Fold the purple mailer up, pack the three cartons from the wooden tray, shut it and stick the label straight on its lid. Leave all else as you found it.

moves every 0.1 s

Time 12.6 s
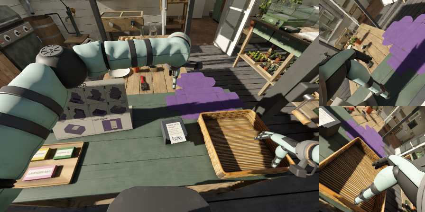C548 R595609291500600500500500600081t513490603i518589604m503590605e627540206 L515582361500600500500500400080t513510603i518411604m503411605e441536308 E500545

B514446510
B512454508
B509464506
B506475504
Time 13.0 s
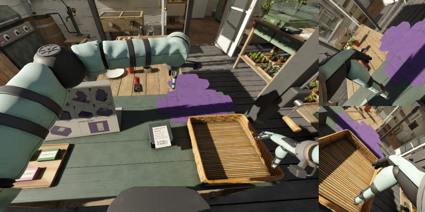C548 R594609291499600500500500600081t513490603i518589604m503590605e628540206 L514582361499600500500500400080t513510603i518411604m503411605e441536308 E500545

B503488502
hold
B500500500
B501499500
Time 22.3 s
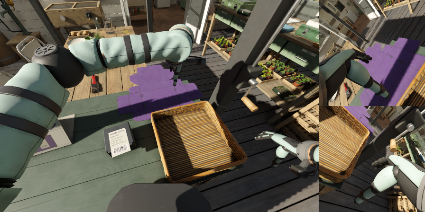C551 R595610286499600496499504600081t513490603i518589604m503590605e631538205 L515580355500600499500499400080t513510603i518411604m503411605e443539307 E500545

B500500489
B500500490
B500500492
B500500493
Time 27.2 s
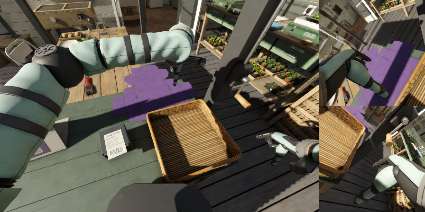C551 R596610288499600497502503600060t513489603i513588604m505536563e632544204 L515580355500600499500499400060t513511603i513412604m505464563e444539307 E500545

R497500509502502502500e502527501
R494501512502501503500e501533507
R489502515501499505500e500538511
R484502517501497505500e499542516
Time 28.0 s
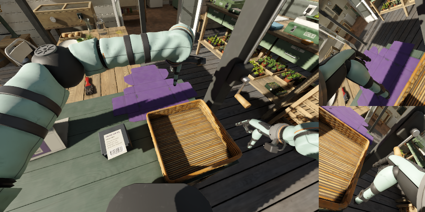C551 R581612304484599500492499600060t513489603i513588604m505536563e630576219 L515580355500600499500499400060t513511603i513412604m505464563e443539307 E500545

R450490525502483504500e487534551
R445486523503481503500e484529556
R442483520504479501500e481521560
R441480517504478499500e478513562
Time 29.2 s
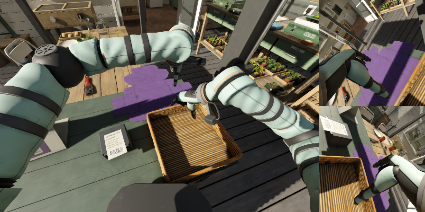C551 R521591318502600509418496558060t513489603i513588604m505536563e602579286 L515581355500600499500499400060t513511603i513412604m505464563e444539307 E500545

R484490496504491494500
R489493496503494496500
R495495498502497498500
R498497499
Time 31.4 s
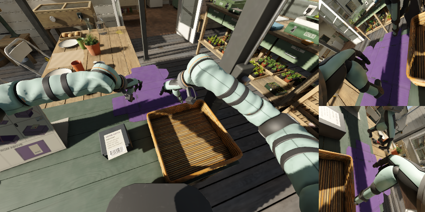C551 R511596340508599514412501547060t513489603i513588604m505536563e588581293 L472601344510599507458511410029t513490591i513432591m505464563e390556287 E500545

R492516546 L457528488502512497500t500496499i501505499
R492517546 L458528489502513498500t500500499i500499500
R492521544 L458528489502513498500
R492526541 L462526490502511498500
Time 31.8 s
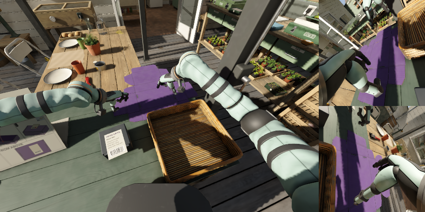C551 R508604358508599514412501547060t513489603i513588604m505536563e576582298 L455612340515599508444515419026t513488591i513434591m505464562e378557272 E500545

R491530537 L477515494502507498500
R491531532 L493503498
R495519519 L500499499
hold
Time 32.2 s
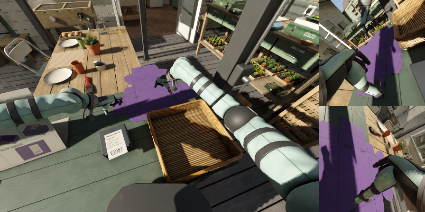C551 R504617373508599514412501547060t513489603i513588604m505536563e564581300 L447618339518598508437518424028t513489591i513433591m505464562e375556267 E500545

hold
hold
R501498499
hold
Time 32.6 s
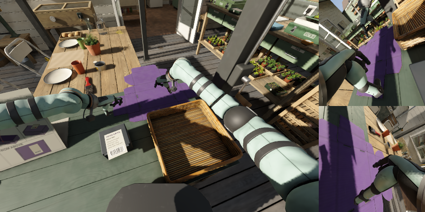C551 R504617374508599515412500547060t513489603i513588604m505536563e564581300 L447618338518598508437518424028t513489591i513433591m505464562e375556268 E500545

L502498499
L502497498
L502497498
hold
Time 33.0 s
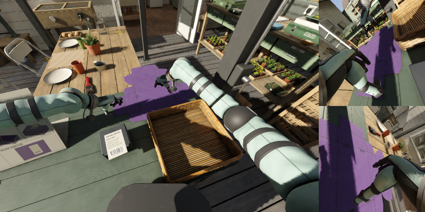C551 R504617374508598515412500547060t513489603i513588604m505536563e564581300 L447618338518598508437518424028t513489591i513433591m505464562e375556268 E500545

hold
R499518499
R498537499
R498541499
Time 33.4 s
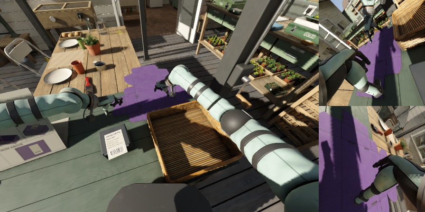C551 R503628374508599515412500547060t513489603i513588604m505536563e562584298 L447618338518598508437518424028t513489591i513433591m505464562e375556268 E500545

R499536499
R500526498
R500518497
R501514498
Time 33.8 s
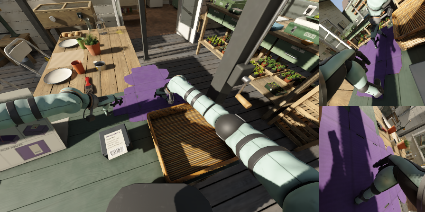C551 R502639374508599515412500547060t513489603i513588604m505536563e558588296 L447618338518598508437518424028t513489591i513433591m505464562e375556268 E500545

R500512499500499500500
R494506498500498500500
R489502497500497500500
R486502496500496500500
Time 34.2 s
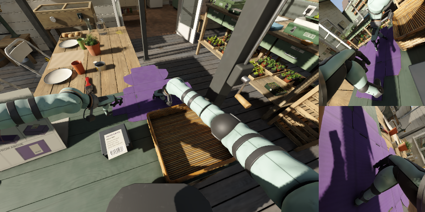C551 R499642374507598516410500544062t512487602i511587604m505536563e554587297 L447617339518598508437518424028t513489591i513433591m505464562e375556268 E500545

R486501496500496500500t501502501i502503499 L500501500
R485501496500496500500t501503501i503503499 L500509499
R485501496499496499500i504503499 L500517499
R486501496499496499500t502505502 L499521499e504511504
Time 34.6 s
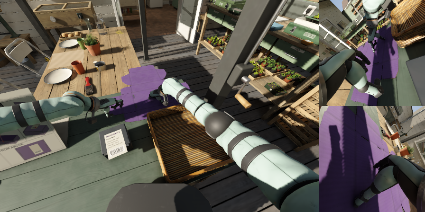C551 R492642373507599516408500539062t512487602i511587604m505536563e549585297 L447623338518598508437518424028t513489591i513433591m505464562e375559268 E500545

R485501495500496500500t502506502i505504499 L499523499
R485501495500496500500 L499522499
R487500496499496499500t502506502i505505499 L499522499
R494497497 L499522500
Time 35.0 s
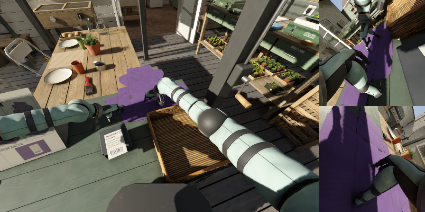C551 R487642373506598516406500535062t513488603i513589604m505536563e542582298 L446632338518598508437518424028t513489591i513433591m505464562e377564269 E500545

R501495497t501506502 L500520500
R503501498 L500512499
R503507498i499500500
R503508497t500502501i500499501
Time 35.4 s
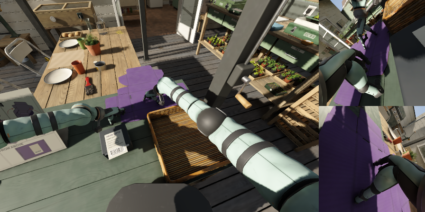C551 R487642373507598516406501534061t513491604i515592603m505536563e541581298 L446638338518598508437518424028t513489591i513433591m505464562e378568270 E500545

Ri499498501
R504507499500500501500i499497501
R504507499
Rt502502501i499496501
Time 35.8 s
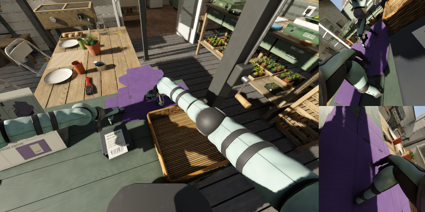C551 R487642373506598516406500534061t512490603i514591603m505536563e540581299 L446638339518598508437518424028t513489591i513433591m505464562e378568270 E500545

hold
Rt503502501
Ri499495502
L502499501
Ri499494502 L502499502
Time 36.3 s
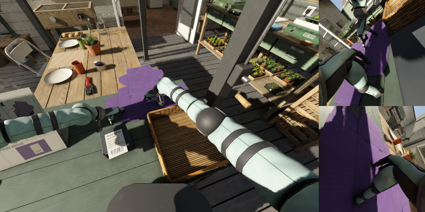C551 R487642373506598516406500534061t512490603i513591603m505536563e541581299 L446638339518598508437518424028t513489591i513433591m505464562e379568270 E500545

Rt504502501
Ri500494502
Rt504502501i500493502
hold
Rt504502501
Ri500492503
Rt505502501
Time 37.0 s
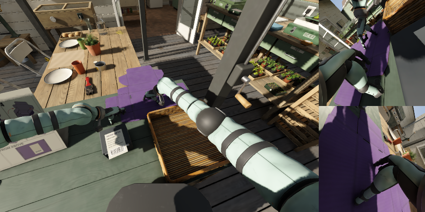C551 R487642373506598516406500534061t512489603i513591603m505536563e541581299 L446638339518598508437518424028t513489591i513433591m505464562e379568270 E500545

Ri500491503
R505506498
R505500498
R506494499500501500500i500491502
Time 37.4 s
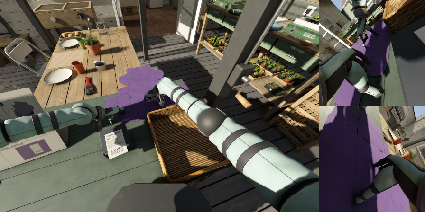C551 R487641373506598516406500534059t513490604i513589604m505536563e542582298 L446638339518598508437518424028t513489591i513433591m505464562e379568270 E500545

R507493499500505500500 L501498499
R508494499500508500500i500497501
R508495498500510501500t498499499i500505499
R508497498500510501500t496498499i500507498
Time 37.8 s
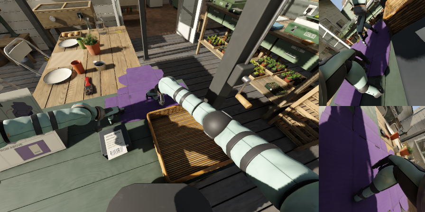C551 R490640372508599515410500544056t516491604i513583606m505536563e548585297 L446638338518598508437518424028t513489591i513433591m505464562e378568269 E500545

R505503498
R503508499
R502508499i500504499
R502506499500500499500
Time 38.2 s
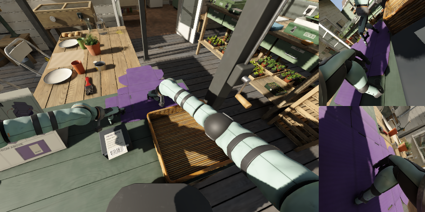C551 R491641373507599515412499548059t513489603i512585605m505536563e548586297 L446638339518598508437518424028t513489591i513433591m505464562e378568269 E500545

R500506499500498499500i501505498
R498506499500496499500
R496506498499495500500i502505499
R496506498499494500500t500503501i503506498
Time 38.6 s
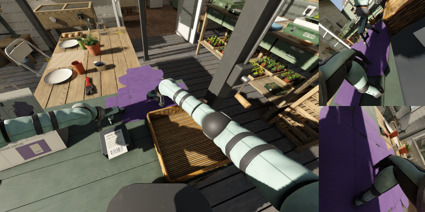C551 R489642373507598516410499544063t512486602i510587604m505536563e546585298 L446638339518598508437518424028t513489591i513433591m505464562e378568270 E500545

R496505497499494499500
R495505497500493499500t500507502i504503499
R495504497500493500500t500508503i505501501
R496503497499494500500t501510503i506499501
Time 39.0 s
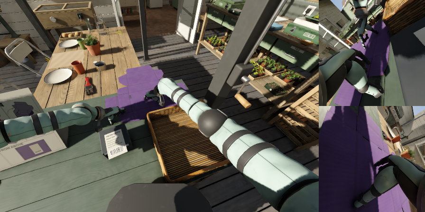C551 R487642373506598516407500536069t512484601i511594602m505536563e542582298 L446638339518598508437518424028t513489591i513433591m505464562e378568270 E500545

Rt501511504i505497502 L501501500
R499502497500498500500t501513504i505497502 L501502500
R502501497500500499500t501513504i504497502
R503501497t501513504i504496502
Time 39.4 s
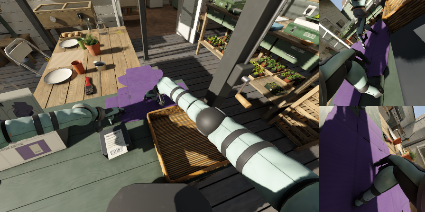C551 R487642373506599516406500534065t512487602i513592603m505536563e540581298 L446639339518598508437518424028t513489591i513433591m505464562e378569270 E500545

R503505497500500500500t501512503 L501499499
R502508497i502494503
R502509497
Rt502512503i502493503
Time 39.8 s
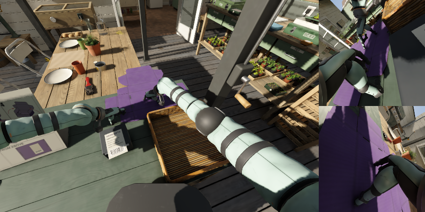C551 R487642374506598517406500535064t511488602i513593602m505536563e539580299 L446639339518598508437518424028t513489591i513433591m505464562e378569271 E500545

hold
Rt503511503i503491504
Rt503510502
Rt503509502i502490503
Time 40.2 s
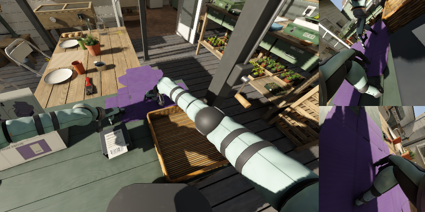C551 R487642374506598516406500535064t512488602i514592603m505536563e539580299 L446639339518598508437518424028t513489591i513433591m505464562e379569271 E500545

R503504497t503509502i502490504
R503496497t503507501i502489504
R505490498500504501500i502488504
R510488499500512501500t501502500
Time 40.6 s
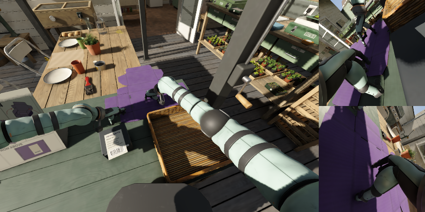C551 R489640372507599516408500539052t515495604i515582606m505536563e545583297 L446639338518598508437517424028t513489591i513433591m505464562e379569269 E500545

R511489498500513500500t499497500i499499500
Rt498495500i498506498
R502497498i498508498
hold
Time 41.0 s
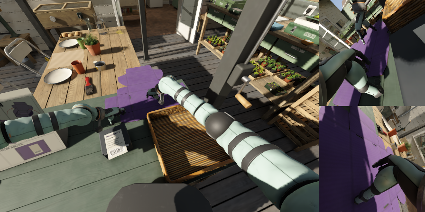C551 R490638373508599515412500547059t513490603i514588604m505536563e549586297 L446639338518598508437518424028t513489591i513433591m505464562e378569269 E500545

Ri499503499
hold
R502498498
R503498498
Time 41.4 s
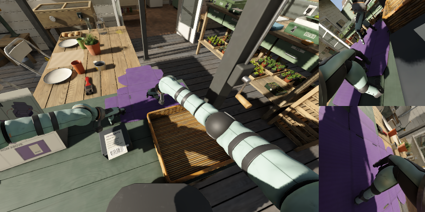C551 R491638373508599515412500547060t513490603i513589604m505536563e549586297 L446639338518598508437518424028t513489591i513433591m505464562e378569269 E500545

R503498498
hold
hold
Rt500498500i506506498
Rt499493497i506509496
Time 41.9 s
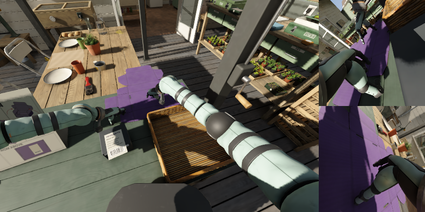C551 R491638373508599515412500547063t512488603i516592603m505536563e550586297 L446639338518598508437518424028t513489591i513433591m505464562e378569269 E500545

Ri505509496
Ri502508496
Rt500498499
hold
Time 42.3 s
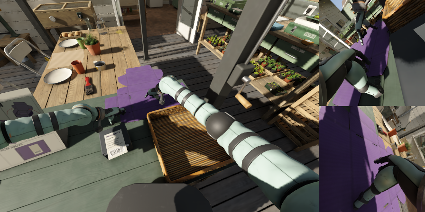C551 R491638373508599515412500547072t512483600i519599600m505536563e550586297 L446639338518598508437518424028t513489591i513433591m505464562e378569269 E500545

hold
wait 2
R502505498
R502511498
R501511498
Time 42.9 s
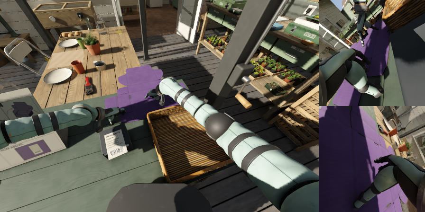C551 R491641372508599515412500547073t512483600i519601599m505536563e549586296 L446639338518598508437518424028t513489591i513433591m505464562e378569269 E500545

R501508499
R501504499
hold
R500502498500498500500i501500499
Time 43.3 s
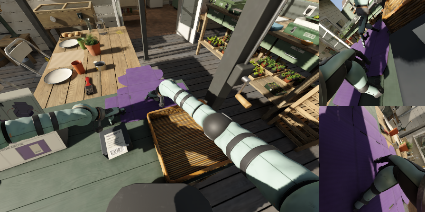C551 R491643373508599515412500547075t511481600i518601598m505536563e547586297 L446639339518598508437518424028t513489591i513433591m505464562e379569270 E500545

R498502498500496500500i502502499
R497501498500495500500i504504497
R497501498500494500500i506506496
R496501497500494500500i507505496
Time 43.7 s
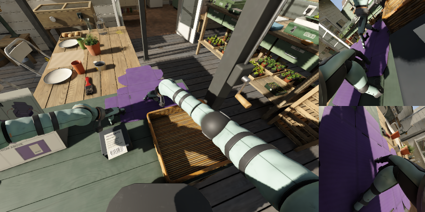C551 R489643373507599516409500541078t512479598i519603597m505536563e545584297 L446639339518598508437518424028t513489591i513433591m505464562e378569269 E500545

R496500497500494500500
R497500497500494500500
R497500498500495500500
R498500497500497500500
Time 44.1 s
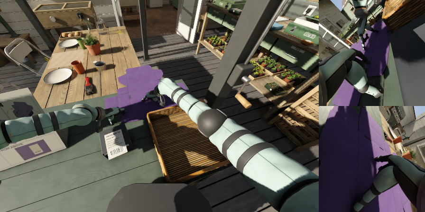C551 R488643373506599516406500534080t512478598i523605596m505536563e541582298 L446639339518598508437518424028t513489591i513433591m505464562e378569269 E500545

hold
R502500498500500500500
R503500498500501500500
R503503498
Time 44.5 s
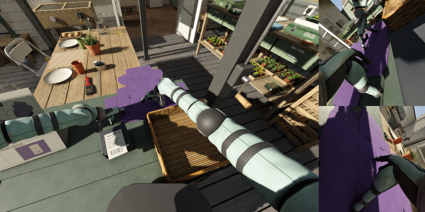C551 R488643372506599516406500534080t511478598i524606595m505536563e541582298 L446639339518598508437518424028t513489591i513433591m505464562e378569269 E500545

R503505498
R502505497i501499501
hold
R503505498
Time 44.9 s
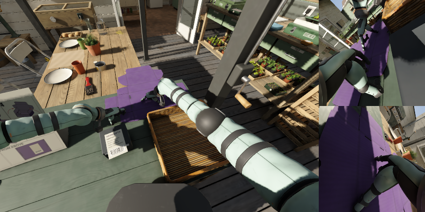C551 R488643373506598516406500534081t510478598i523607595m505536563e540581298 L446639339518598508437518424028t513489591i513433591m505464562e379569270 E500545

Rt502505503
R503503498t501504502 L499498502501499501500
R502496498t500501501i500499501 L491492516505499503500
R504488498t499500500i499500500 L482486530508498505500
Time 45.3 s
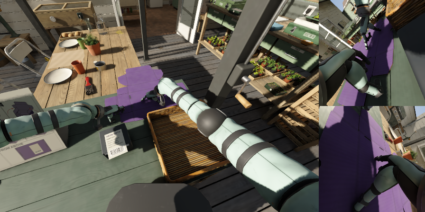C551 R488642372507599516406501534079t511479598i523606595m505536563e541582298 L443637344515598513438519424028t513489591i513433591m505464562e379568270 E500545

R512482498t500499500i500501500 L478484536510498506500
R519482496t501503501i496495503e530507501 L478485537511498506500
R514488496t501507503i493489506e519502500 L481489539511499505500
R506494497500500501500t502508504i492487507 L485496541511499504500
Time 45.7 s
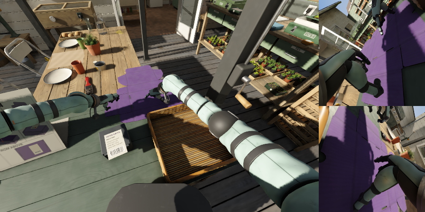C551 R493637372506598516406500534073t511482600i518600599m505536563e552585298 L433633361507596528437526427028t513489591i513433591m505464562e381565274 E500545

Rt501507503i494489505 L486500544511499504500
Rt501505502i496493503 L486501545510500504500
Ri498495502 L487501546510500504500
Rt501502501 L488503543510500503500
